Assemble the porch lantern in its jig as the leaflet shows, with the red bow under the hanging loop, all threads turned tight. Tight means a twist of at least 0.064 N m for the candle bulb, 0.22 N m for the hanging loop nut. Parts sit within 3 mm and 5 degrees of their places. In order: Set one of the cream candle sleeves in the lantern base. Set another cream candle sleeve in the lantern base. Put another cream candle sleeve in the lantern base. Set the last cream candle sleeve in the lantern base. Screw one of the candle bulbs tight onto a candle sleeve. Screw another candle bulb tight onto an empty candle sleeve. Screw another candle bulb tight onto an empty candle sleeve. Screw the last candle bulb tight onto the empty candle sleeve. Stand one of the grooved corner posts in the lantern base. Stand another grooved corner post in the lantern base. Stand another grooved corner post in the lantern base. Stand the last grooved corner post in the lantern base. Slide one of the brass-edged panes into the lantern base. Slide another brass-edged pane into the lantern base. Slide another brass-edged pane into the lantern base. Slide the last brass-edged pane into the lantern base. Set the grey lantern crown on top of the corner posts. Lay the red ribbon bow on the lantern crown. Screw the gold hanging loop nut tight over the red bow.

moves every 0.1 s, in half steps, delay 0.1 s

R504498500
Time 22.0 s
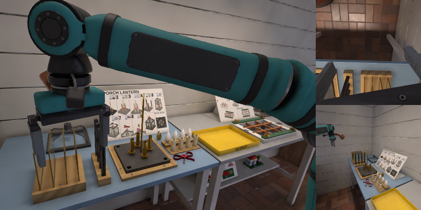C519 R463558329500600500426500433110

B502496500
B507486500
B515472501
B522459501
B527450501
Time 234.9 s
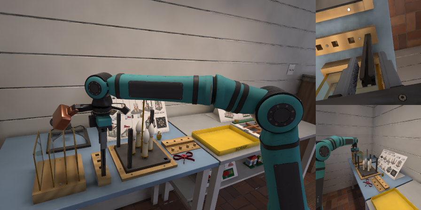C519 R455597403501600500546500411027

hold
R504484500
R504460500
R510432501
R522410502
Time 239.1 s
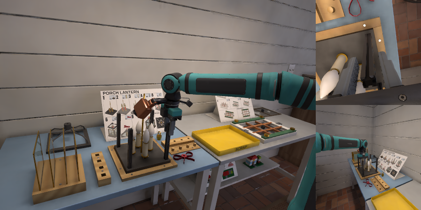C519 R520597439500600500545500411033

R502494500
R502470500
R500442498
R494410494500504500500
R479398489500510502489
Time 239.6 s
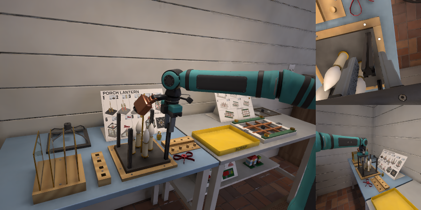C519 R520592439500600500545500411033

R444412478498524504500
R407438464498540506500
R381460454497552508500
R368472451497560510500
R368478449499562512500
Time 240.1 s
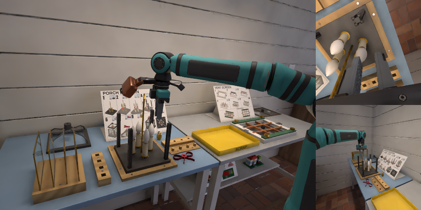C519 R503576433497600499522500402022

R366486447499562512500
R366498447501564512500
R366506449501564512500
R368516451503566512500
R368520451505566512500
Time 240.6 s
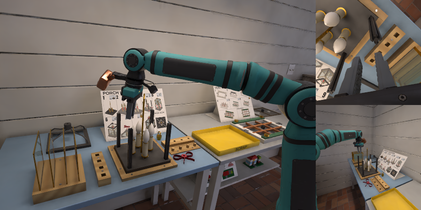C519 R474575423489599503474500404022

R370522451505566512500
R370522453507566512500
R372522453507566512500
R375522455509564509500
R383522456509560509500
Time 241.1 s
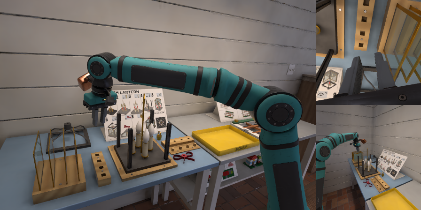C519 R445580412486598514430500429022

R399524463509552507500
R428532479504538506500
R459536493502522502500
R484528503
hold
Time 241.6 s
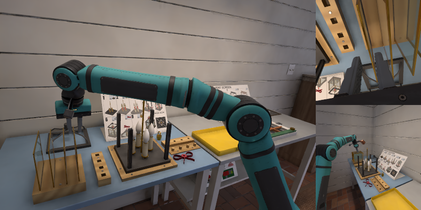C519 R427587407488597523411500454022

hold
hold
hold
R500512504
R498528506500500502500
R497544510
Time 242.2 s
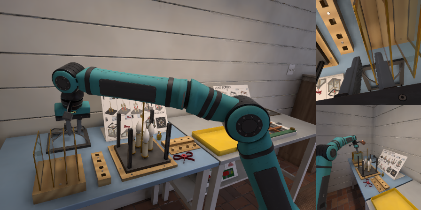C519 R426589407488597523411500454022

R497546512
R499540510
R499532508
R500518504
hold
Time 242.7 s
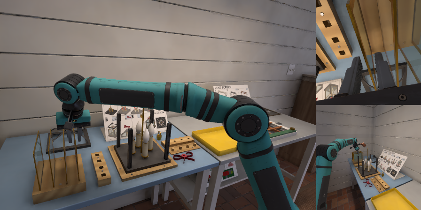C519 R425599409488597523411500454022

hold
R504496500500500500478
hold
hold
R502496500
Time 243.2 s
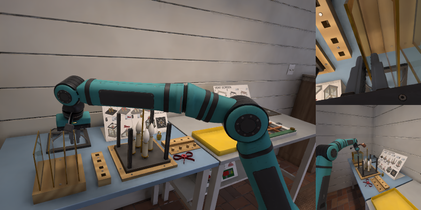C519 R425600410488597523411500454003

R502492500
R502470500
R502442500
R506410504
R517396509
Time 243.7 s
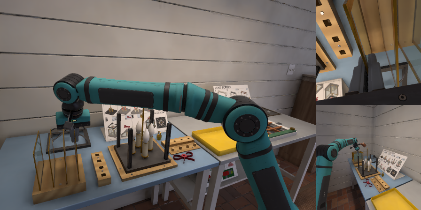C519 R425596410489597523411500455003

R538392525
R561392540
R576392551
R582394554
R582398556
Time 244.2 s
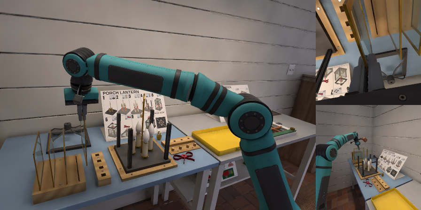C519 R433574416488597523411500454003

R582398556
R582398558
R582396556
R584400556
R584406556
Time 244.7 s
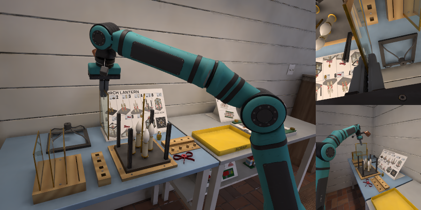C519 R451553428488597523411500454003

R580436555
R572470549502502500500
R550506533
R531522518
R512520505500500500500
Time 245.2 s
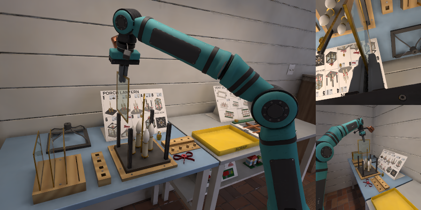C519 R467541439488597523411500455003

R506510502
hold
hold
hold
R504504500
R506514500
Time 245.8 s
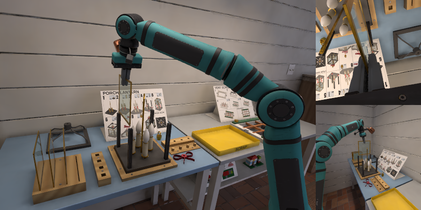C519 R468545440488597523411500455003

R506526498
R504532498
R502548498
R502562500
R504574500
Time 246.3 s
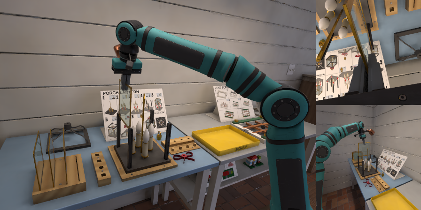C519 R468551440488597523411500455003

R504580500
R504590500
R504600500
R504608500500500498500
R504608500
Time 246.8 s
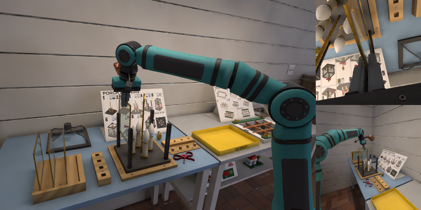C519 R468571440488597523411500455003

R502596498
R504578498
R504554498
R504536500
R504518500
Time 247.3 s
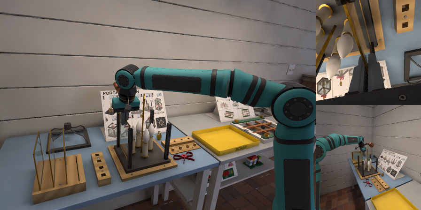C519 R468591440489597523411501455003

hold
hold
hold
R502500500500500500519
hold
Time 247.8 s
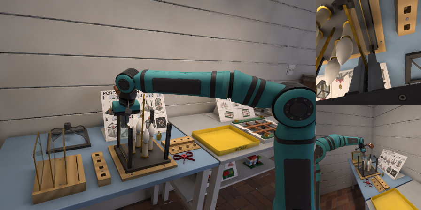C519 R468594439489597523411501455003

hold
hold
R502492500
R506470496
R505446488
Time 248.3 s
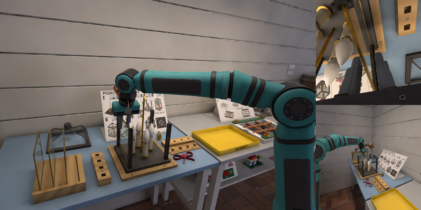C519 R468594440489597523411501455022

R496422470498500500500
R479416453496500498500
R448430438492500497500
R421454429487500493500
R399482427483500491500
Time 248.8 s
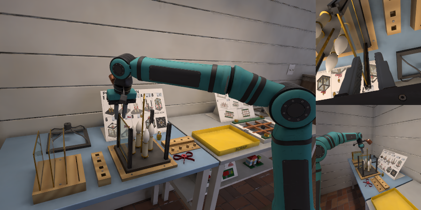C519 R463579431490597520411500455022

R389498430483500491500
R387508432483500493500
R387510432483498493500
R385510432483498493500
R385512434483500493500
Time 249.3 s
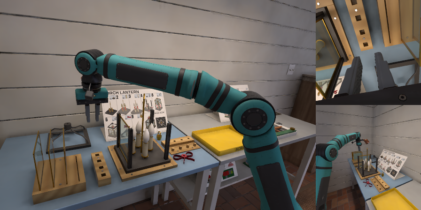C519 R438579416496600509411500455022

R392520439485500493500
R406528448490500495500
R439538466
R471540484496500500500
R496528496
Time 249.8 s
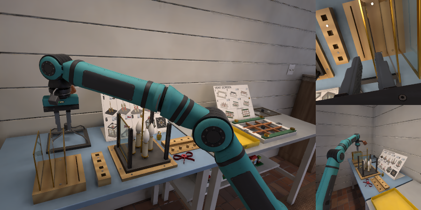C519 R417585405501600501411501454022

hold
hold
hold
hold
R502512500
R500530500
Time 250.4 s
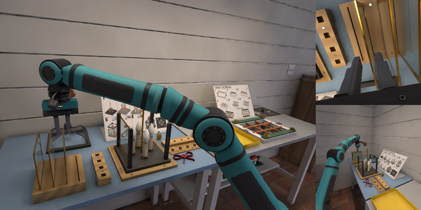C519 R417588404500600500411500454022

R500546500
R500548500
R504542500
R504532500
R504518500
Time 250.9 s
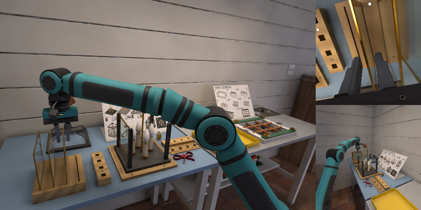C519 R417597405500600500411500454022

R502506500500500500478
hold
hold
hold
R504494500
R504470500
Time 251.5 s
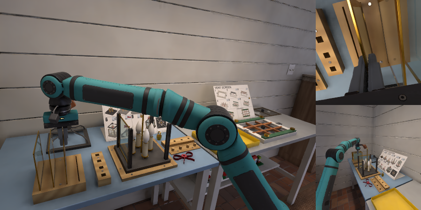C519 R417600404500600500411500454003

R504442500
R510412501500496500500
R520396503500492500500
R547390507500478500500
R571392509500464500500
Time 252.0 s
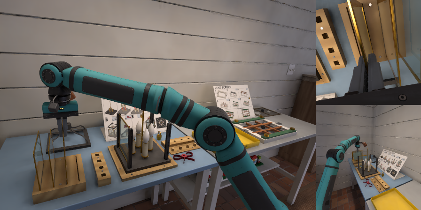C519 R418588405500600500412500453003

R591396512500456500500
R599398513500452500500
R601400513500452500500
R601400515500450502500
R603402517500450502500
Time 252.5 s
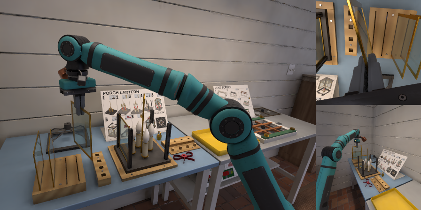C519 R435566407501600500431500428003

R606406521500446500500
R610414524500444500500
R614422528500442500500
R621432536500440500500
R625440539500436500500
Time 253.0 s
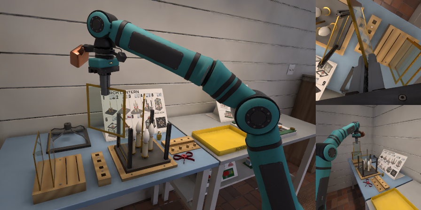C519 R458547412500600500466500406003

R625450543500434500500
R626458547500432500500
R622472552500432500500
R614490552500434500500
R596510547500444500500
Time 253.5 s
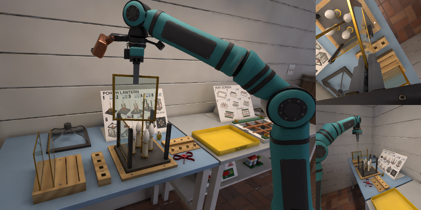C519 R485538421500600500516500401003

R573522539500458500500
R544532525500474500500
R523534512
R510524503500496500500
hold
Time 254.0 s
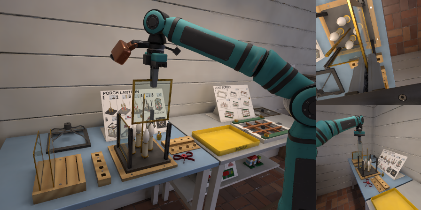C519 R499543429500600500545500411003

hold
hold
R502504500
R502514500
R504528500
R504536500
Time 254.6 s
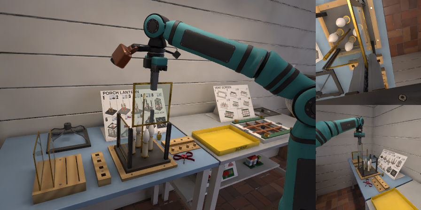C519 R499546429500600500545500411003

R506548500
R504562500
R504574500
R504582500
R504592500
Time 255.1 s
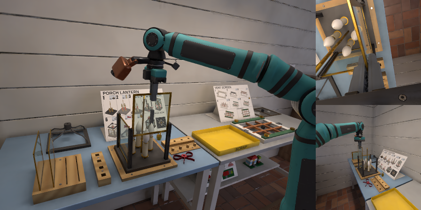C519 R500558429500600500545500411003

R504600500
R504606500
R502606500
R502594500
R502578500
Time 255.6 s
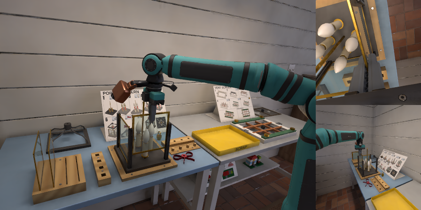C519 R500581429500600500545500411003

R504556500
R504538500
R504518500
hold
hold
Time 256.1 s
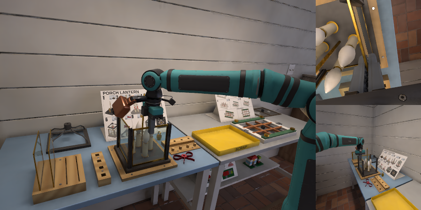C519 R500594429500600500545500411003

R502500500500500500519
hold
hold
hold
R502492500
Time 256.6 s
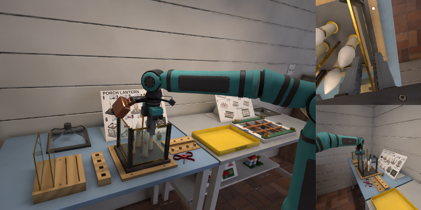C519 R500594429500600500545500411022

R502470500
R500446498
R481424493500508502500
R457422485500520502500
R420436476500536500500
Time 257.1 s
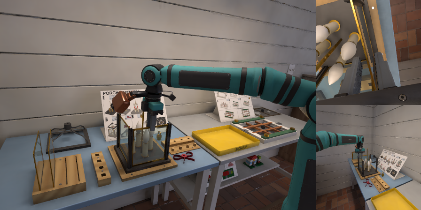C519 R499587429500600500544500410022

R395456467500548500500
R377472462500556500500
R373476459500558500500
R373476459500558500500
R373476459500558500500
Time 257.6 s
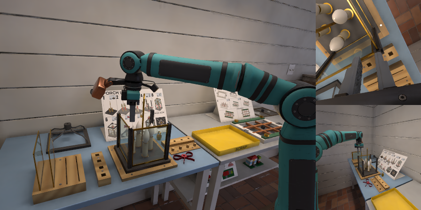C519 R477577422500600500511500401022

R373482461500558502500
R371486461500560502500
R371494459500560502500
R371502459500562500500
R373510459498564500500
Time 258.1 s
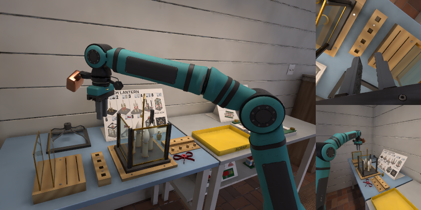C519 R448573414500600501467500406022

R373518461498566500500
R375522459500566502500
R379528458500566500500
R393536457500560500500
R411546460500552500500
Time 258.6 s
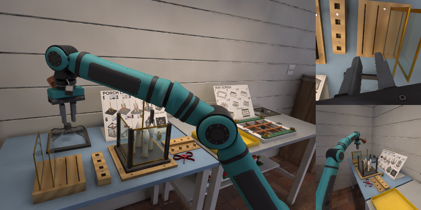C519 R420577405500600500426500433022

R442550472500534500500
R471546482500520500500
R494530494
hold
R504500500
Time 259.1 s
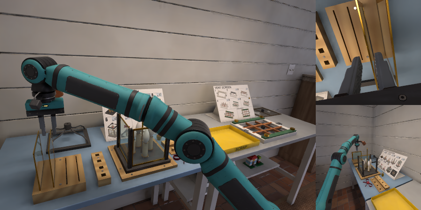C519 R407588399500600500411501454022

R502498500
hold
R502500500
R502512500
R500528500
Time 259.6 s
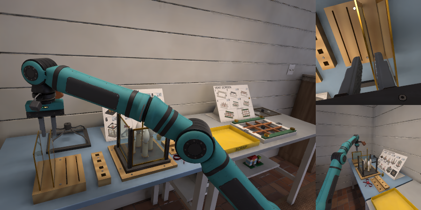C519 R407588399500600500411500454022

R500544500500500502500
R502550500
R502544500
R504532500
R502518500
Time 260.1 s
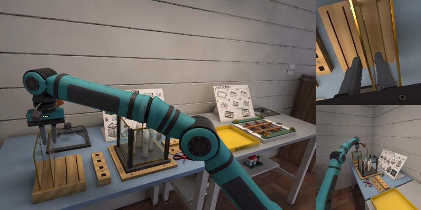C519 R406597399500600500411500454022

hold
hold
hold
R504496500500500500478
hold
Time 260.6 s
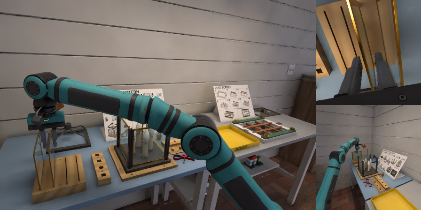C519 R406600399500600500411500454022

hold
hold
R502482498
R502456500
R506424500
